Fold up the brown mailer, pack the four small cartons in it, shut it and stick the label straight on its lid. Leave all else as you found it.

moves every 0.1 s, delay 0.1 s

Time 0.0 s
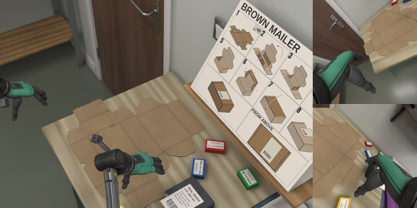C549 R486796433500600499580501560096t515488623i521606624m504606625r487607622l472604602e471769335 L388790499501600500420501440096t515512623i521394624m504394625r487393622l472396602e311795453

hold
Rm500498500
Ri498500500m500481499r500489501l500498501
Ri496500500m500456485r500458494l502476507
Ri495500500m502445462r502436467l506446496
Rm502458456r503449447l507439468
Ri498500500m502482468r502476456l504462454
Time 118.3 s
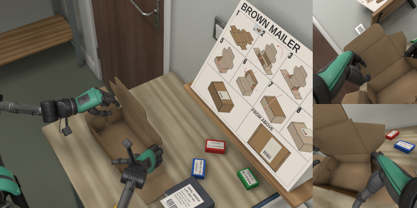C549 R479813466450563560584518551096t516463606i521630607m504630608r488630605l469625583e457761346 L464788501565571528435570472006t516470623i516440624m506456574r490460565l479461559e346802516

Rt486505502i500498502 L518501511500500500500t499504501i499493501m500500501r500500501l500500501
Li499496501
L493501501i499494501
L471501498i499495501
Ri500497501 L457501502500502499500
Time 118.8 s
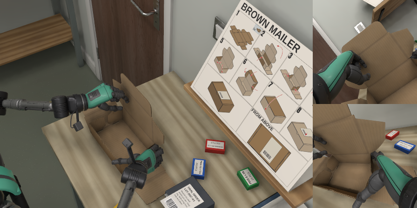C549 R480813466450563560584518551096t515463606i521630607m504630608r488630605l469625583e457761346 L469788504565571528435571472011t515472624i515435625m506456574r490460566l478461560e348801517

L457500511499506498500i499500500
L463500522499513497500i500501500
L467499530499521494500e430446535
L469499533499526492500
Ri500499501 L472500534498528492500
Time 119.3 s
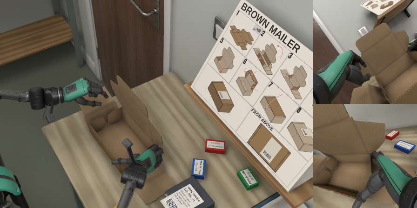C549 R479813466450563560584518551096t515463606i521629607m504630608r488630605l469625583e457761346 L449788511573567516435574483013t515473624i515433625m506456575r490460566l478461560e320789528

L475504536498527493500
L477511540499526493500
L480518542499525493500
L483524543499524492500
Ri500499501 L487530539498524492500
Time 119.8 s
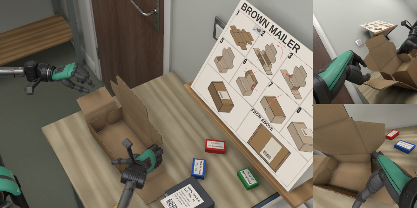C549 R479813466450563560584518551096t515463606i521629607m504630608r488630605l469625583e457761346 L436790528580557479444582510013t515473624i515433625m506456574r490460566l478461560e303777529

L491536534498524493500
L497541523499523494500
L505545505500518495500
L510541492500512497500
Rt486506503 L508524491500506499500
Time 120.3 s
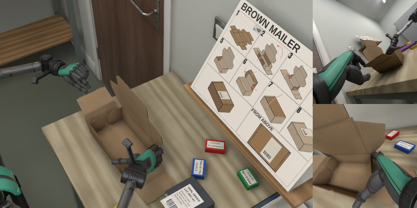C549 R479813466450563560584518551096t515463606i521630607m504630608r488630605l469625583e457761346 L431808541572546448462589526013t515473624i515433625m506456574r490460566l478461560e324788530

L504508497
hold
hold
L502500500500500500500
Ri501499501 L502500499
L504500489500499500500
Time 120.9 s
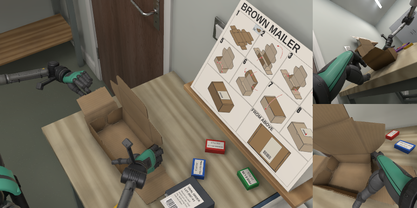C549 R479813466450563560584518551096t515463606i521630607m504630608r488630605l469625583e457761346 L433814539570545444465589528013t515473624i515433625m506456574r490460566l478461560e330791529

L507499476500498500500
L511496469501498501500
L515491471503500503500
L517485475504502506500
L518479477505503507500
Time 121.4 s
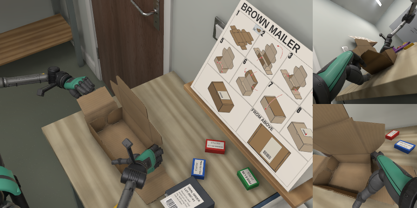C549 R479813466450563560584518551096t515463606i521630607m504630608r488630605l469625583e457761346 L437813528570548447462588529013t515473624i515433625m506456574r490460566l478461560e325791528

L518478478506504507500
L518479478506505506500
L520483476505506506500
L522489474505508506500
L521497476508509508500
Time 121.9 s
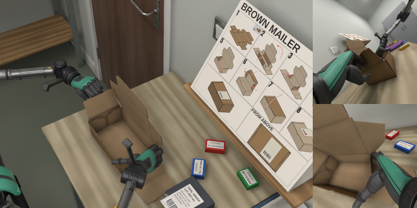C549 R479813466450563560584518551096t515463606i521630607m504630608r488630605l469625583e457761346 L446803516559560447455580541012t515473624i515434625m506456574r490460566l478461560e329785533

L517504482511509510500
L512509487513507512500
L508511492515505513500i499496501
Rt486507503 L506513495516504514500
L505514497516504514500
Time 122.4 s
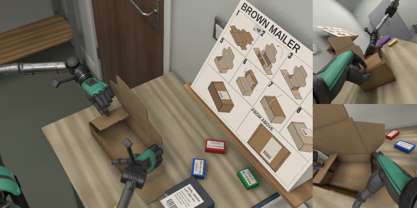C549 R479813466450563560584518551096t515463606i521630607m504630608r488630605l469625583e457761346 L452804507540579453449561561012t515473624i515434625m506456574r490460566l478461560e341779537

L504512498512502509500i500499500
Rt486507504
L501503501501500501500
Li500502500
Li500503500
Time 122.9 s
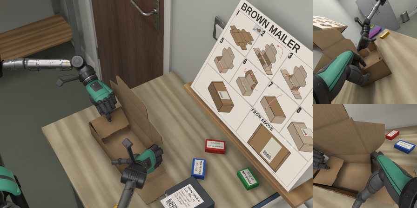C549 R479813466450563560584518551096t515463606i521630607m504630608r488630605l469625583e457761346 L453808507527590466445544571014t515473624i515430626m506456575r490460566l478461560e346775538

Rt490506505m500498502r500499501l501499501 Lt500499500i500502500
Rt497505504i500498502m500499501r500494505l502495506 L500502500499500500500t500496500
Rt499515510i499491505m500495502 L500502500498500499500
Rt499528515i499484508m500492503 L500502501497501498500t500499500
Rt498535517i499481509m500491503 L500502501497501498500t501494498i502511497m500500499r500500499l501500499
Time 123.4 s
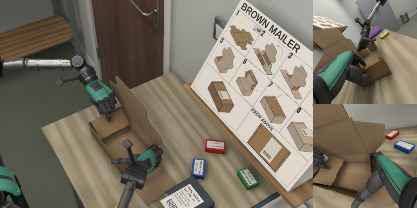C549 R480814466450563560584517551096t519463607i521629608m504628609r488626609l471621588e457761346 L453808507528589465445545570013t515471624i515431626m506456574r490460566l478461560e346775538

Rt497533516 L500502501497501498500m500500498r500500498l501500498
Rt495531513i500486506m500494503r500499501l500499501 L500502501497501498500t501493498m500500497
Rt493528511r500498502l501498502 Li501509499r500500498
Rt492524510i500488506 L500501501498500499500l500499499
Rt491519508i500490505m501496502r500498502
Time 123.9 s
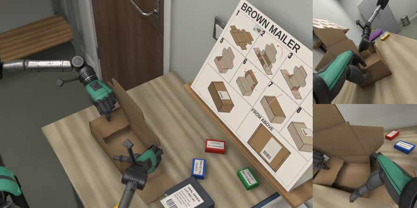C549 R480813466450562560584518552096t527476615i520621612m503623612r488624611l471619590e457761346 L453808507530587461448549570011t515471624i515433625m506456572r490460564l479461558e346776538

Rt490514506i500492504m501497502
Rt489508504i500495503m501499502
Rt489504502i500498502m501500501 L500504500
Rt489501500i500499501m501501500 L500508500499500500500
Rt490500499i501500500m500501499 L499511500
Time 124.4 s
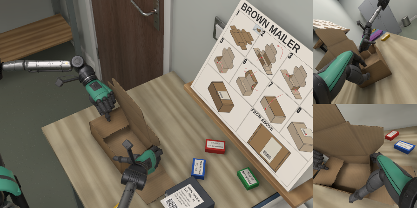C549 R480813466451563561584517551096t526474615i520623612m503624612r488622613l472618591e457761345 L453809507531586460448550569010t515470624i515433626m506456571r490460564l479460557e345777537

Rt492500499i501501499m500502499 L499513500498500499500
Rt493498498 L500513500
Rt492495497i500499501m499500500 L500514500498500499500i501510497m500500499r500499499
Rt492493496 L501512500t502495499i501511497l500500499
Rm500499500
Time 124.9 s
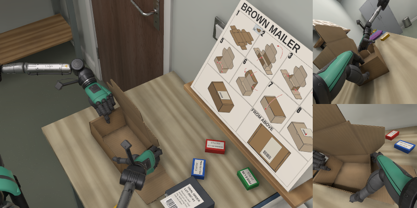C549 R479814466451563560584516551096t524470613i520626610m503627611r488622613l472618591e457761346 L452812507533585458449553567006t515467623i515435625m506456570r490459563l479460557e345779536

Rt491501500i501500501 L501508499t502493499i502510497r500500499
Rt492505503i501498501m501499501 Lt502492499i502511497m500500499
Rt492507504i501497502 Lt502491498i502513496r500500499l500500499
Rt492507504m500498501l500499501 L501509499t502490497i502514496r500500499
L501510499t502490497i502515495m500501499r500500498
Rr500499500 L502511498t502489497i502516495m500501498l501500499
L502512498t502488496i502518494r500499498l501499498
L501514498t502486496i503518494m500500498
Lt502485495i504519493m500500498r500499498
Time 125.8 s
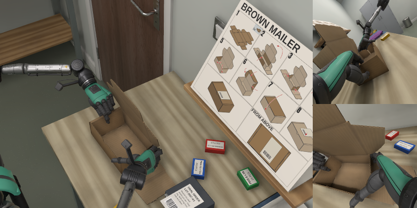C549 R479814466451563560584517551096t523467610i520625611m504626611r488621613l472617592e457761346 L452813507533585458449553567005t515465623i515436625m506456568r490459560l479460555e345779536

L502515498500501502500t502484495i504520493m500500498l500500499
L502516498501501502500t502484494i503522492r499499498l500500499
Lt502483494i503523492m500501498l500500498
L501517498t502482493i503524491m500501498
L501517498501500503500i503525491r500499498l500499499
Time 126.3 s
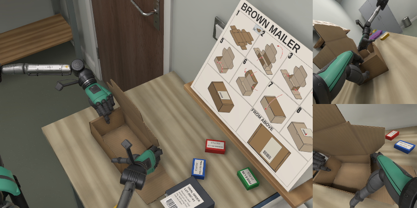C549 R479814466451563560584517551096t523467611i520625611m503626611r488621613l472617592e457761346 L452813507533585459449553568004t516464622i516435625m506454566r490458558l479459553e345779536

L501517497502500504500
L502518497504500505500
L502518497505500506500
L502518497508500508500i504524491m500501498l500500499
L502518496510500509500
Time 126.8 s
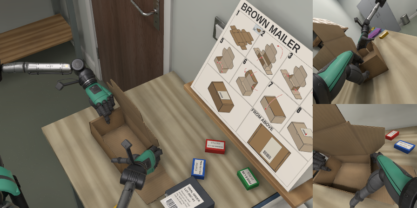C549 R479814466451563560584517551096t523468611i520625611m503626611r488621613l472617592e457761346 L452813507530588463447547570004t516464622i516435625m506454564r490457556l478458551e346777537

L502518496511500510500
L502518497511500511500
L501518497508500509500
hold
L500519499502501503500
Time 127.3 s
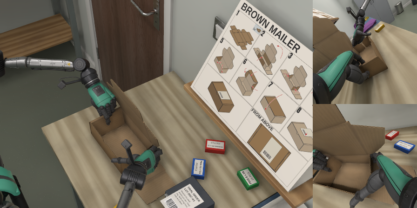C549 R479814466451563560584517551096t523468611i520625611m503626611r488621613l472617592e457761346 L453813507518596479441528576004t516465622i518436625m506455560r490457556l478458551e350772539

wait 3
L500520499
hold
L500521499
hold
L500522499
hold
hold
L499518500496501500500t501483494i501522492
L499513500492501497500t501486495i501519493
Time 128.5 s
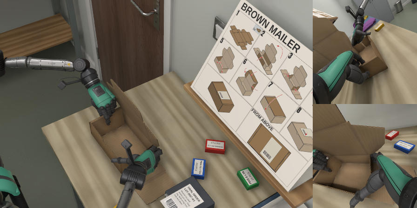C549 R479814466451563560584517551096t523468611i520625611m503626611r488621613l472617592e457761346 L453813507519596479442528576004t516465622i518436625m506455560r490457556l478458551e349772539

L499509501490501495500t501487496i501517494
L499504501490500494500t501488496i502516495
L499500501489500493500t501489497i502515496
L500496501489500493500t501490497i501514496
L501495500493500495500
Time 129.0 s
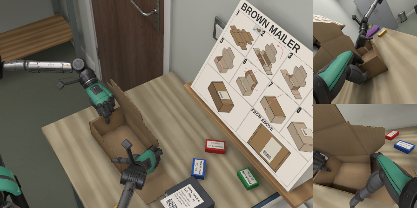C549 R480814466451563560584517551096t523467610i521625611m503626611r488621613l472617592e457761346 L452813507528588463447547571005t515466623i516436625m506455562r490457556l478458551e345777537

Li501512496
Rt493505503 Lt502489497
hold
Lt502484495i502515495m500500501l501500501
L501501500499500500500t504471488i505527488m500500502r500501501
Rt492504502m501500501 L501502500t506462480i508536480m500500501
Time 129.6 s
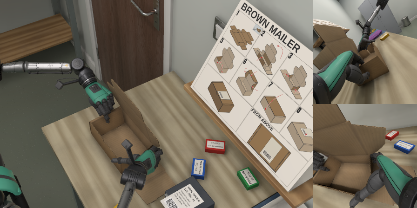C549 R480814466451563560584517551096t523467610i520625611m503625611r488621613l472617592e457761346 L452811507531586460448551569006t515467623i515437625m506455563r490457556l478458551e345778537

Ri501499501 L501502500i508536479
Rt492503502 L501502500t506461479i508538478r500499499
hold
Rt492503501i501499500 Lm500500499l500500499
Rt492501500
hold
L501502499
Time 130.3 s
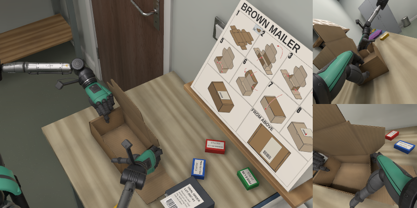C549 R480814466451563560584517551096t523466610i520625611m504626612r488621613l472617592e457761346 L452812507531586460448551569004t515466623i516438625m507455562r490457556l478458551e345778537

Rt493505503i501499501 L501505499498500499500
L501508499
L501509499
L501508498499500500500
Rt492503502
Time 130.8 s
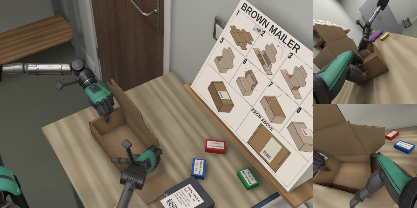C549 R480814466451563560585517551096t523467610i520625611m504626612r488621613l472617592e457761346 L452813507532585458449553568003t515464622i515437625m507455562r490457556l478458551e345779537

hold
Rt492502501 L501508498
Ri501499501 L502512498
L502515498
Rt492501500 L502518497501500501500t505464481
L502519497502500502500
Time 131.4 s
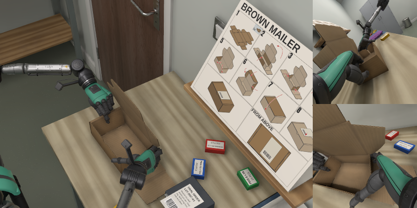C549 R479814466451563560585517551096t523467611i520626611m504626612r488621613l472617592e457761346 L452813507533585458449553567002t515463622i515436625m506455562r490457556l478458551e345779536

Ri501499501 L502520497502500503500
Rm500499500 L502520497503500504500
L503520496505500506500
L503520496507500507500
L503520496508500509500
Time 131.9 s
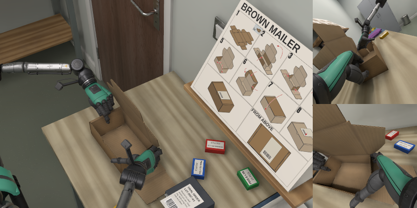C549 R479814466451563560585517551096t522466610i520627610m504627611r488621613l472617592e457761346 L452813508530588464447547570002t515462622i515435625m507455561r490457556l478458551e346777537

L503521496510500510500
L503521495512501511500
Rt493503502 L503521496512501511500
L502521497508500509500
hold
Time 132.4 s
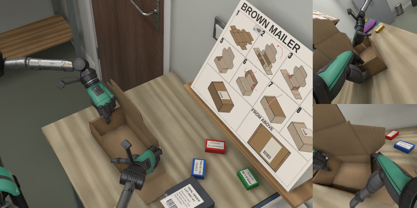C549 R479814466451563560584517551096t522467610i520627610m504627611r488621613l472617592e457761346 L452813507519595478443530576002t515463622i515437624m507455560r490457556l478458551e349773539

hold
hold
Rt492501500 L501522498
hold
hold
Rt493502501 L501523499
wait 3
L500520499498501501500t504470485i506534484
L500517499495501499500t503476490i505528489
L500513499493500497500t503480492i504524491
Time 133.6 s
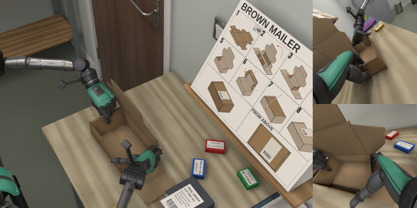C549 R479814466451563560584517551096t522466610i520627610m504627611r488621613l472617592e457761346 L452813507520595476443531576003t515464623i516437624m507455561r490457556l478458551e349773539

L500510500493500497500t502483494i503521493
L500506500492501496500t502485495i503519494
L500503499492501495500t502486496i503518495
L500499499492500495500t502487496i503517495
L500497499492500495500t501487496i502515495
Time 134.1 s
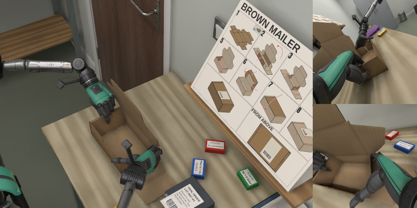C549 R480814466451563560585517551096t523466610i520626611m504626612r488621613l472617592e457761346 L452813507528589465446545571004t515466623i516437625m506455562r490457556l478458551e346776538

L501497500t502487496i502514495
L501499499497500498500t501487496
Li502513496
L501500499t502488496
Lt502482494i502516494m500500501l500500501
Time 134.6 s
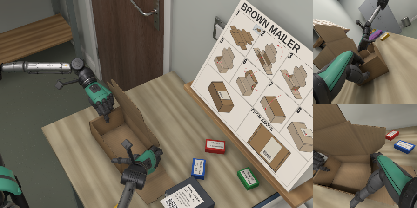C549 R480814466451563560584517551096t522466610i520626611m504626612r488621613l472617592e457761346 L452812507531586459448551568005t515467624i516438625m506455562r490457556l478458551e345778537

L501501499t504470486i505529486m500500502r500501501
L501502500t506460479i508537479m500500501
L501502500t506460478i508537478
L501502499i508539477r500499499
hold
Ll501500499
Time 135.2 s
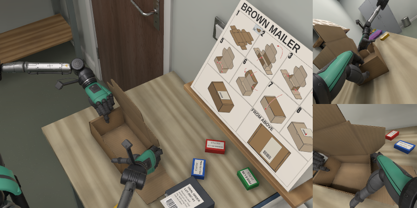C549 R480814466451563560584517551096t522466610i520626611m504626612r488621613l472617592e457761346 L452812507531586459448551568003t515465623i516438625m507455563r490457556l478458551e345778537

hold
hold
L502505499
L501509499498500499500
L501509499
hold
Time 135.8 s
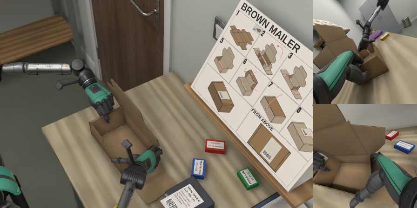C549 R480814466451563560584517551096t522466610i520626611m504626612r488621613l472617592e457761346 L452813507532585458449553568002t515464622i515437625m507455563r490457556l478458551e345778537

Lt507464480m500500499
hold
L502508498t506466483i508539479
L502512498t504473488i506532485
L502515498t504478491i505528488
L502518498501500501500t502481493i504524491
L502519497501500502500t502484495i503522492
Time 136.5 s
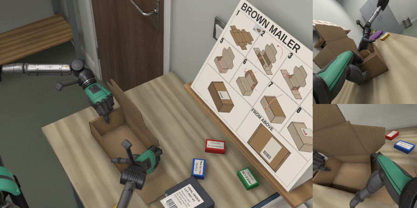C549 R479814466451563560584517551096t522466610i520626610m504627611r488621613l472617592e457761346 L452813507533585458449553568003t515463622i516436625m507455562r490457556l478458551e345779536

L502520497502500503500t502486496i503521493
L502520497503500505500t502487496i503520493
L502520497505500506500t501488497i503519494
L503520496507501507500t502489497
L503521496509500508500i503518495
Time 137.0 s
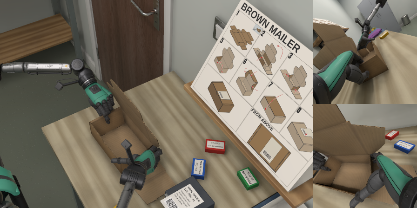C549 R479814466451563560584517551096t522466610i520627610m504627611r488621613l472617592e457761346 L452813507530588464447547571003t515463623i515435625m507455561r490457556l478458551e346777537

L503521496510500510500t501490497
L502521496511500511500i503517495
L502521496511501512500
L502521497508501509500
Lt501490497
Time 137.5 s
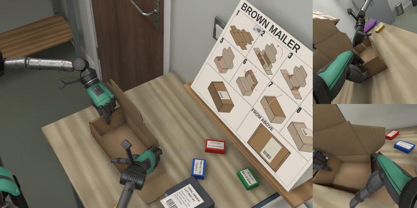C549 R479814466451563560584517551096t522466610i520627610m504627611r488621613l472617592e457761346 L452813507519596478442529576004t516464623i516436625m507455560r490457556l478458551e349772539

hold
hold
L500522498
hold
hold
L500523499
hold
L500524498
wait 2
L500520499497500502500
L499517499494500499500
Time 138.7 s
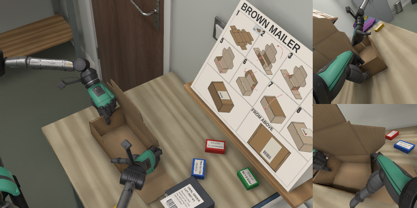C549 R479814466451563560584517551096t522466610i520627610m504627611r488621613l472617592e457761346 L453813507519596479442528577004t516465623i516436625m507455559r490457556l478458551e350772539

L499513500493501497500
L499510500493501497500
L500506499492500497500
L500503499492500496500
L500499500491500495500
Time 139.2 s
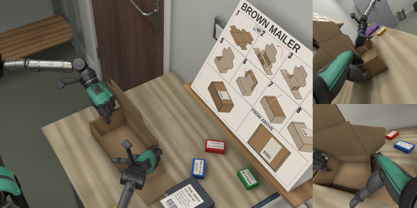C549 R480814466451563560584517551096t523466610i520626611m504626611r488621613l472617592e457761346 L452813507526591467445542572004t515465623i516437626m507455562r490457556l478458551e346775538

L500496500492500494500
L500497499494500496500
Li501513496
hold
hold
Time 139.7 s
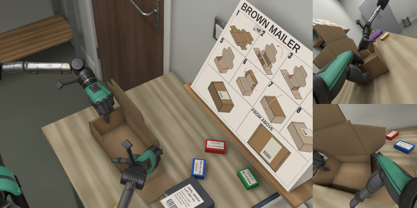C549 R480814466451563560584517551096t522466610i520626611m504626612r488621613l472617592e457761346 L452812507531586459448551568005t515467624i515438625m507455562r490457556l478458551e345777537

Lt503476491i504523491m500500502r499501501l500500501
L501501500t505463481i507535481
L501502500t506459478i508539478m500500501
Lt506459477i508539477r500499500
L502502499t506460478r500499499
Lm500499499l500500499
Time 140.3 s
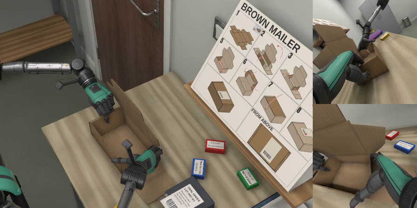C549 R480814466451563560584517551096t522466610i520626611m504626612r488621613l472617592e457761346 L452812507531586459448551568003t515465623i516438625m507455564r490457557l478458552e345778537

hold
hold
L501505499499500499500
L501509499
L501509499499500499500
hold
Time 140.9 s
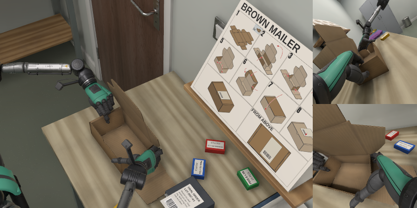C549 R480814466451563560584517551096t522466610i520626611m504626612r488621613l472617592e457761346 L452813507532585459448552568003t515464623i516437625m507454563r490457556l478458551e345778537

Lt507463479i509542476
hold
L501508498
L501512498
L502515498
L502518498500500502500t506464480
L502519497501500502500
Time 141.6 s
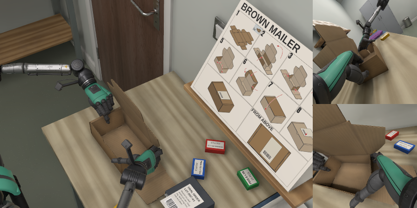C549 R480814466451563560584517551096t522466610i520627610m504627611r488621613l472617592e457761346 L452813507533585458449553568002t515462622i515435626m507454563r490457556l478458551e345779537

L502519497502500503500
L502520497503500504500
L503520496505501506500
L503520496507500508500
L503520496509500509500
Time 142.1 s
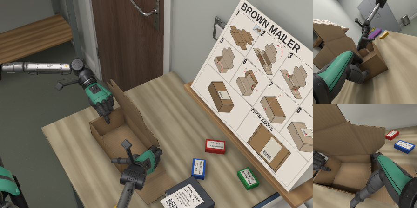C549 R479814466451563560584517551096t522466610i520627610m504627611r488621613l472617592e457761346 L452813507530588463447547571002t515461622i515435626m507454561r490457556l478458551e346777537

L503521496510500510500
L503521496512500511500
L503521496512500512500
L502521497508500509500
hold
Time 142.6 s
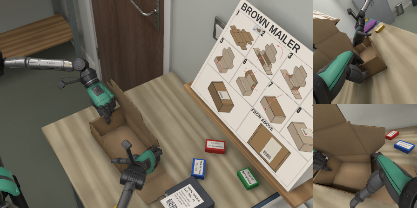C549 R479814466451563560584517551096t522466610i520627610m504627611r488621613l472617592e457761346 L452813507519596478442530576002t515462622i515436625m507454560r490457556l478458551e349772539

hold
L501522498
hold
L501523498
hold
hold
L501524498
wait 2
L500521499498501502500t504470485i507537482
L500517499495501499500t503476489i506531487
L499513499493500498500t503480492i505527490
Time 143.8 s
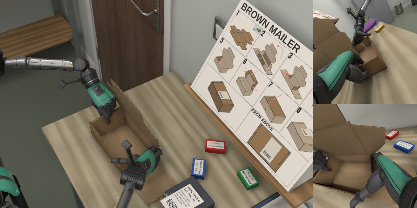C549 R479814466451563560584517551096t522466610i520627610m504627611r488621613l472617592e457761346 L452813507521594475443533576003t515463623i515436625m507454561r490457556l478458551e349773539

L499510500493500497500t502482494i504524492
L500506500493500496500t502484495i504522493
L500503500492500496500t502485495i503520493
L500499499492500495500t502486496i503519494
L500497499492501495500t502487496i503518494
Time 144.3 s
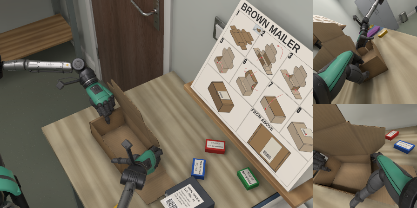C549 R480814466451563560584517551096t522466610i520626611m504626611r488621613l472617592e457761345 L452812507528589463446546570004t515465623i515437626m507454562r490457556l478458551e346776538

L500497500i503517495
L501498500497500498500t502486495i503515495
Li502514495
hold
Lt502481493i502518493m500501501l501500501
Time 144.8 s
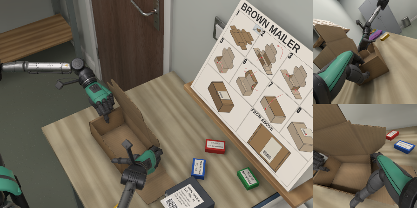C549 R480814466451563560584517551096t522466610i520626611m504626612r488621613l472617592e457761345 L452811507531586459448551568005t515466624i516438626m507454562r490457556l478458551e345777537

L501501500t503468486i505530486r500501501
L501502500t506459478i508539478r500500501
L501502500t506459477i508539477
L501502499i508540477r500500499
Lr500500499l500500499
Lt506461478i508540476m500499499
